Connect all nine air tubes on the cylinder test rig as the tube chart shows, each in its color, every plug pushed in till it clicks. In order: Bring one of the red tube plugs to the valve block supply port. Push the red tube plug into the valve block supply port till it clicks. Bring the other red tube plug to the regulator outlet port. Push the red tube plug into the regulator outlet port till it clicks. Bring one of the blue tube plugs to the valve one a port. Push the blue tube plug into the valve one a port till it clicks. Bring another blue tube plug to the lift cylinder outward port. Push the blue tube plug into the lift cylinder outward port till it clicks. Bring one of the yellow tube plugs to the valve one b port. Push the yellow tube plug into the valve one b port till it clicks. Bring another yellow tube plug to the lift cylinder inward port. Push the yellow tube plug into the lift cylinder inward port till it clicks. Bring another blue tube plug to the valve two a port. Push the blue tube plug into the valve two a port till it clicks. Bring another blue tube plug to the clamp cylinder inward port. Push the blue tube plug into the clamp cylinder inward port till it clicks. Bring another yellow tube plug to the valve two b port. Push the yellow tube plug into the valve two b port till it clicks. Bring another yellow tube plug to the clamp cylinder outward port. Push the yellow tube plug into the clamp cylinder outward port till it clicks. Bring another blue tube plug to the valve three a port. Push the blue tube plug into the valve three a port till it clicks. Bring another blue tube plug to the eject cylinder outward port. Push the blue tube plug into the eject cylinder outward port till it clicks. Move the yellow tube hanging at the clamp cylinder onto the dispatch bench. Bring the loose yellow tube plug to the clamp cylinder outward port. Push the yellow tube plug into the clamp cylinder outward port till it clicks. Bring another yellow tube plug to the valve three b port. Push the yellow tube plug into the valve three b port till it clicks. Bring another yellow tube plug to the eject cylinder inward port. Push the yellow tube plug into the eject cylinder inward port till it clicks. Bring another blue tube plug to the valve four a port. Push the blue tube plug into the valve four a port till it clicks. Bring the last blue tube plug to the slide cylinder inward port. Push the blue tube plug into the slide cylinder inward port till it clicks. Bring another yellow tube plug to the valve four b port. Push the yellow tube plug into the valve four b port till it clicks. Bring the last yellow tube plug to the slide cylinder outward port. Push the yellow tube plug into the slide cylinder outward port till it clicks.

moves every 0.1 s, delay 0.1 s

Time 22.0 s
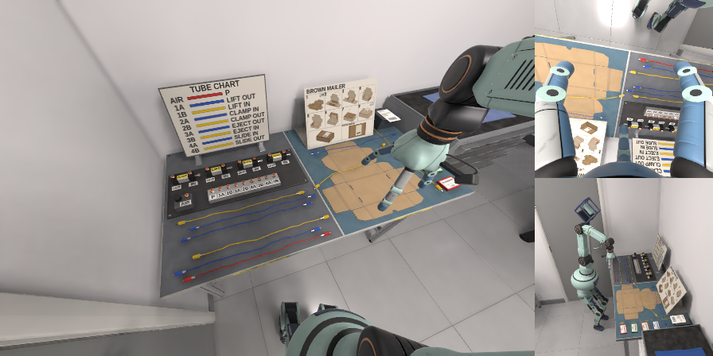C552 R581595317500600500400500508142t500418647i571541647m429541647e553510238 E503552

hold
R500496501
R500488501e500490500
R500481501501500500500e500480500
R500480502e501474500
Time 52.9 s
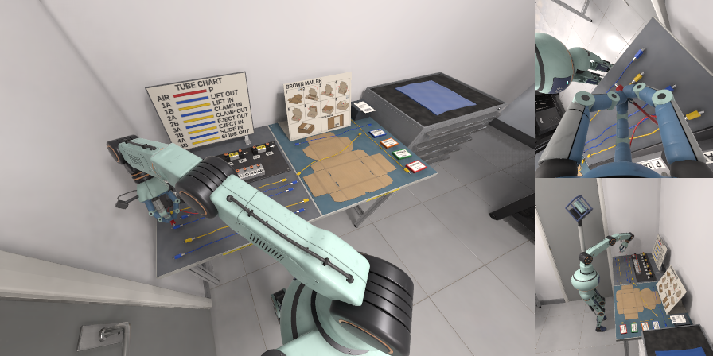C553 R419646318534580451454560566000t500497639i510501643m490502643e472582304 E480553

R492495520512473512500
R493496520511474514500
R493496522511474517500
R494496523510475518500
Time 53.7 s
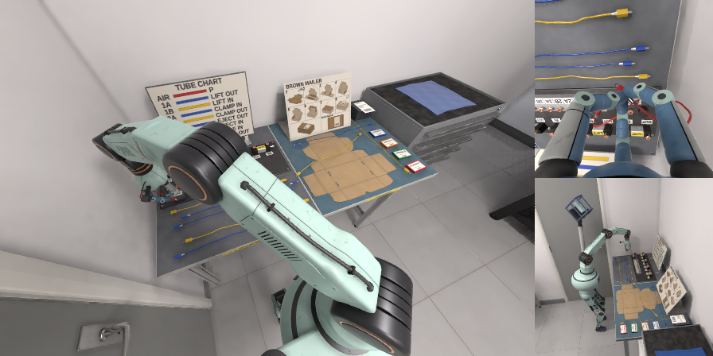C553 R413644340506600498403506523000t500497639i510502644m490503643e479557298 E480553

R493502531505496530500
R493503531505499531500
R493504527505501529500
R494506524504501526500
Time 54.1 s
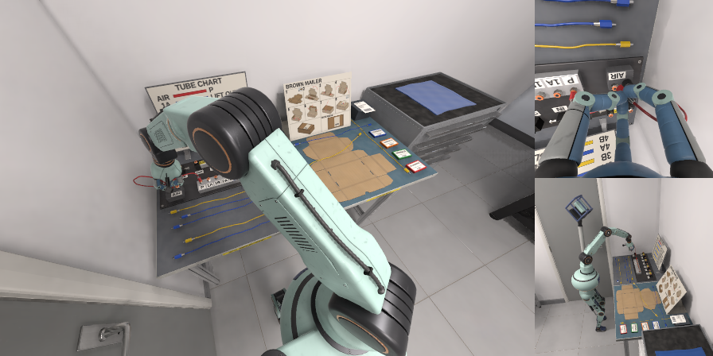C553 R409644353463593506409463516000t500497639i510501644m490503643e491546302 E480553

R495507521503501523500
R497509518503501520500
R498510515503501518500
R498512511502501513500
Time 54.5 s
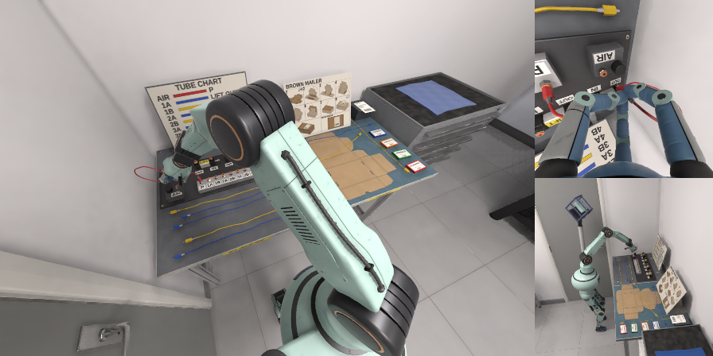C553 R407647361437577511425436514000t500497639i510501643m491503643e496545307 E480553

R498515509501501507500
R498513505501500503500
R499507502
hold
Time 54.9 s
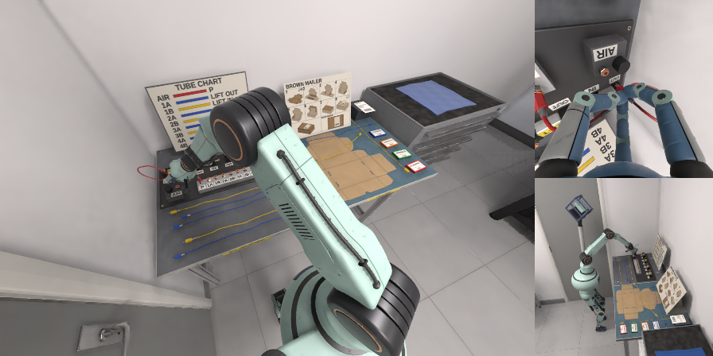C553 R406652364430570513431429512000t500497639i510501643m490503643e496550311 E480553

R500501500
hold
hold
R500501500
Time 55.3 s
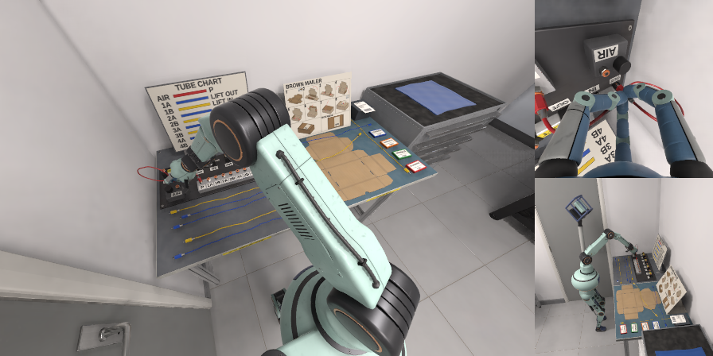C553 R406653364430570513431429512000t500497639i510501644m490503643e495550312 E480553

R501507500499500500500
R501513500498501500500
R501513500
R500510500
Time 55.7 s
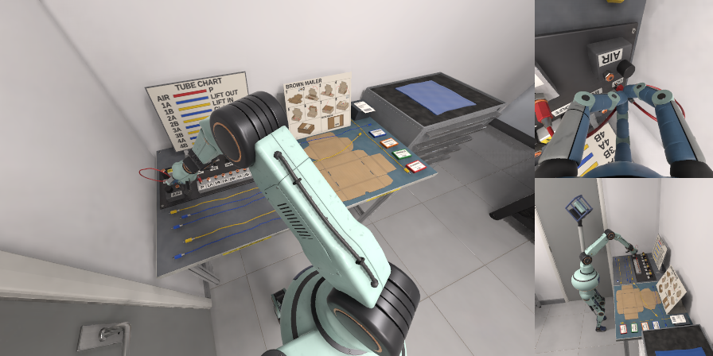C553 R406656364430570512431429514000t500497639i510501644m490503643e495552313 E480553

R500508500
R500507500
R500507500
R500507500
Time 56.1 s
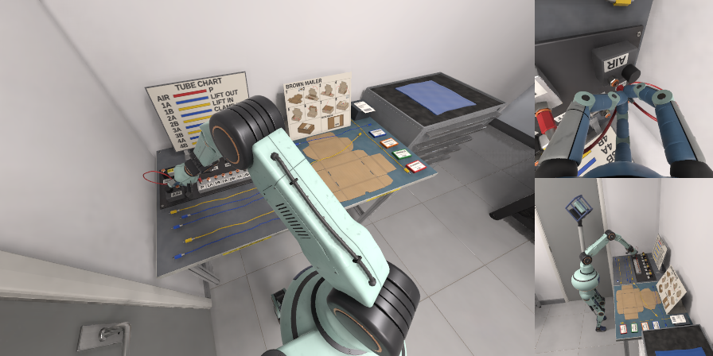C553 R406660365430570512431429514000t500497639i510501644m490503643e494554314 E480553

hold
hold
R500504501
hold
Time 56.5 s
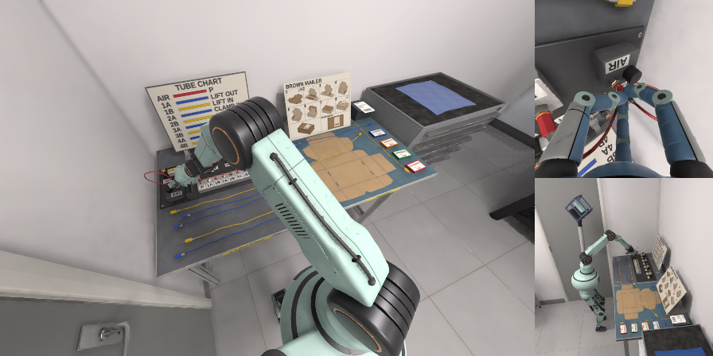C553 R406660365429570512432428514000t500498639i510502644m490503643e493555314 E480553

hold
hold
hold
R500502500t500515489i467485470m532484471
R500501500499500499500t500506496i477491483m522490484
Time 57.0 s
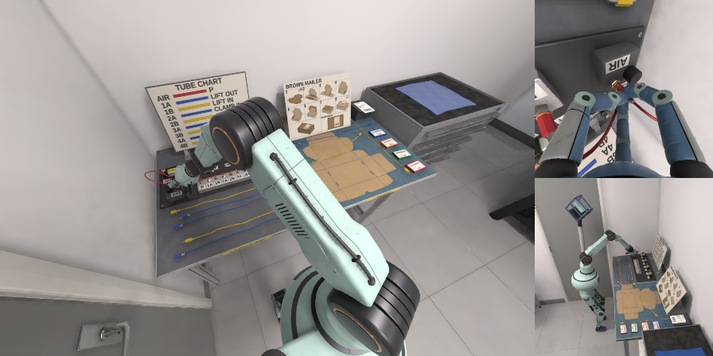C553 R406660365429570512432428514000t500498639i510502644m490503643e493555314 E480553

R499500500498499493500t500491504i496501497m503501498
R497499500498499487500t500482507i508508502m492507503
R496498500498500484500t500483506i509510503m490509503
R496498501498500483500t500489504i510510504m490508504
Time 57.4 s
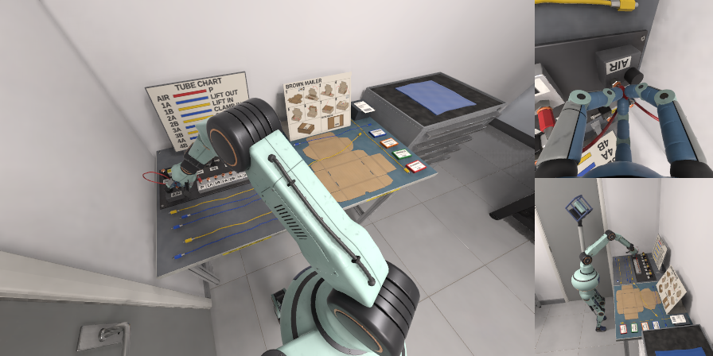C553 R406660364438578509423438515013t500485644i513505644m487506644e492555313 E480553

R496498501498500483500i504504502
R497499501498501483500m499501501
R497499501498501483500m501499499
R496499501498500483500i499499500
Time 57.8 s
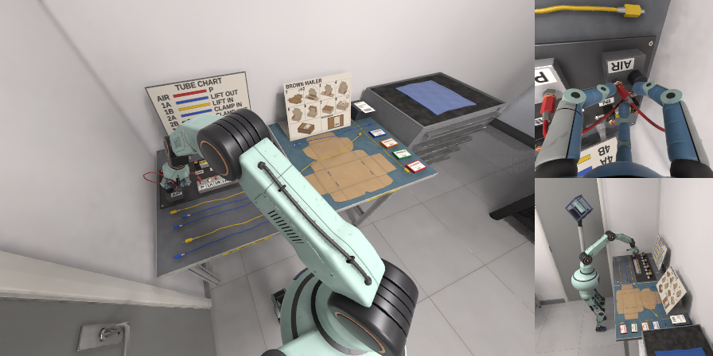C553 R405660364460591506410459517029t500478647i520512647m480512647e488559311 E480553

R497499501498500484500
R498500501499500486500
R499500501499500491500
R499500500499500496500
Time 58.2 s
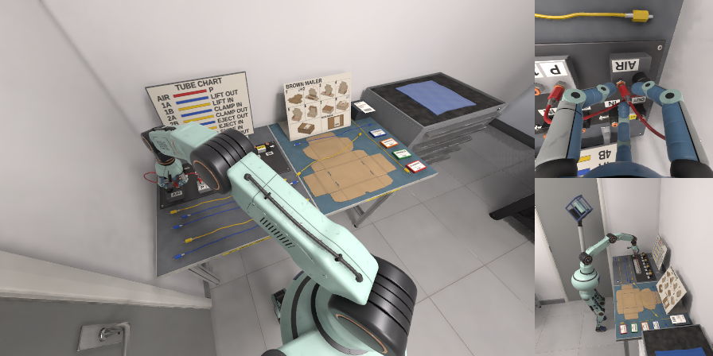C553 R404660365480598503404480518028t500478647i519511647m481511646e481570311 E480553

hold
R500500499500500499500
hold
hold
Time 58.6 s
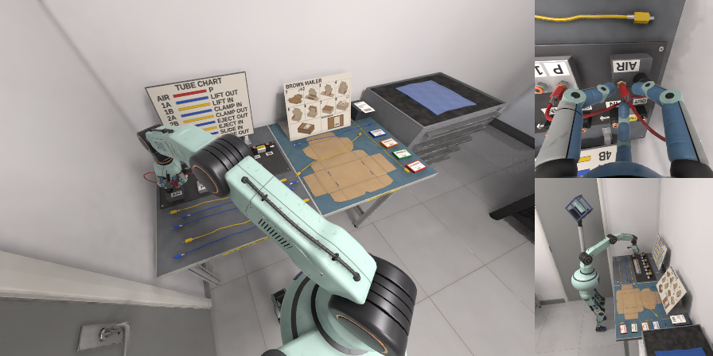C553 R404659365483599503403483519028t500478647i519511647m481511646e480573311 E480553

hold
R499501500t500505500i495497500m503498501
R498501500
R498500499t500505500i495497500m504498500
Rt500505500i495497500m505497500
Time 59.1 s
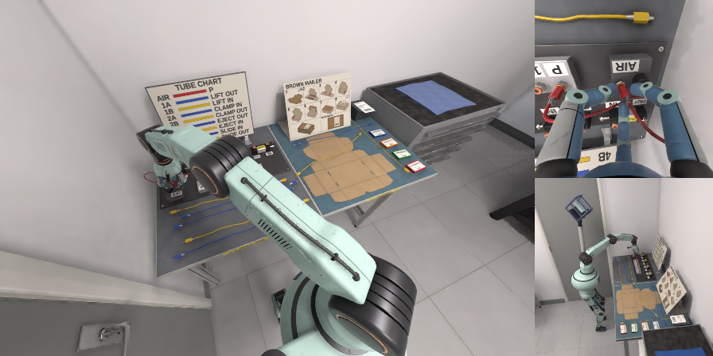C553 R404660365483599503403483519021t500482647i516509647m483510647e479574311 E480553

Rt500505500i495497500m505497500
Rt500505500i495497500m505497500
Rt500505500i494497499m505497499
Rt500506497i491495495m508495495
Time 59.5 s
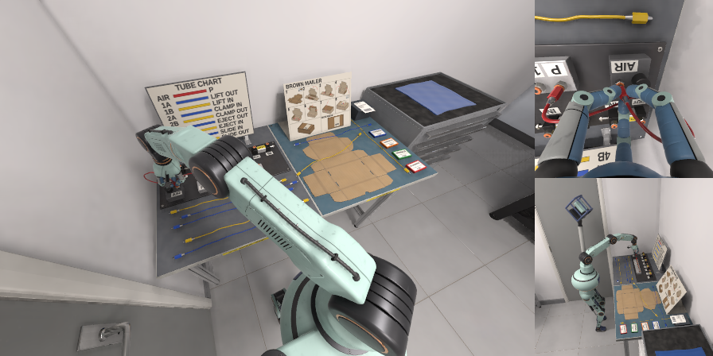C553 R403660365483599503403483519010t500487647i511506648m488507647e479574311 E480553

R501501501t500518489i476486482m523486483
R502502502t500529479i465480466m535480468
R502504502t500531476i463478461m538479463
R500507501t500530477i463478462
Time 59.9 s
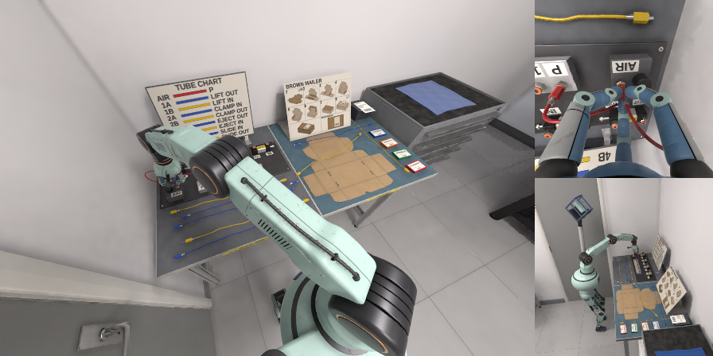C553 R404660365483599503403483519006t500490646i508505646m490506646e479574311 E480553

R500510500t500529478i464478463
R500513500t500528479
R500514500
R500513501
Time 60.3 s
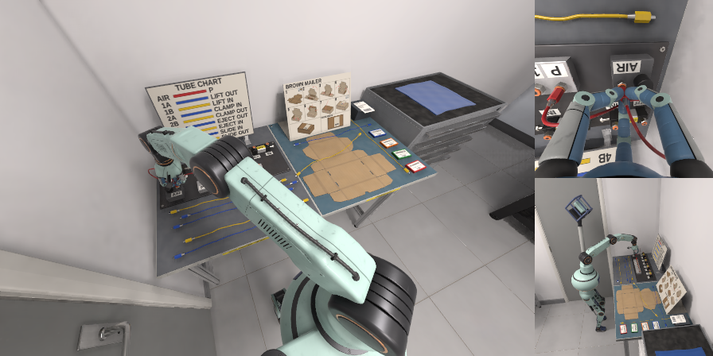C553 R404661365483598503403482519005t500491645i508506646m490507646e479575312 E480553

R500513501
R500512501
R499508501
R499503501
